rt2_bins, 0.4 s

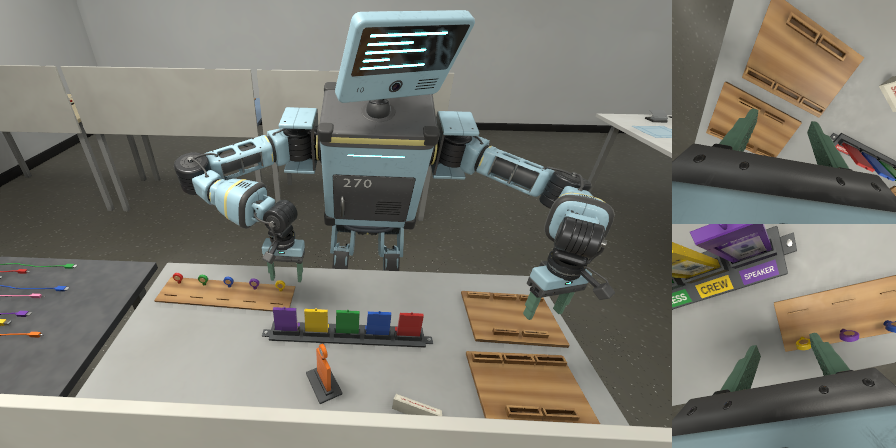R 372 -248 101, 1 1 -100, -1 -100 -1, 70. L 542 394 195, 0 0 -100, 29 -96 0, 70. Base. Camera 1160 -49 816, -83 -6 -55, -7 100 1

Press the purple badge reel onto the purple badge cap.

0 108 65 117 128 129 126 93 128 128 128 128 128 128 92 128 128 128
